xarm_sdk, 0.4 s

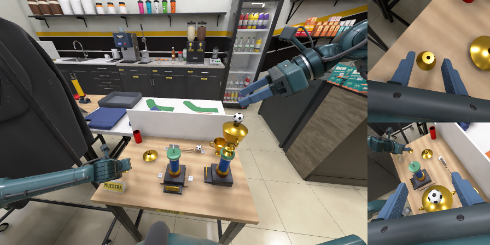R 416 -246 417, 42 64 -64, 84 -54 0, 74. L 524 216 52, 65 10 -76, 15 -99 0, 45. Base. Camera 116 -15 560, 81 -14 -57, -17 -99 0
right.set_servo_cartesian([416.1, -246.4, 417.4, 180.0, -50.1, 57.0])
right.set_gripper_position(571)
left.set_servo_cartesian([524.4, 216.0, 51.6, 179.8, -41.0, 9.0])
left.set_gripper_position(351)
base.move(0.0, 0.0, 0.0)

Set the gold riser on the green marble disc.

right.set_servo_cartesian([416.5, -246.2, 417.1, 180.1, -50.1, 56.9])
left.set_servo_cartesian([534.6, 217.9, 32.3, 179.9, -40.9, 9.0])
base.move(-0.2, 0.3, 0.0)
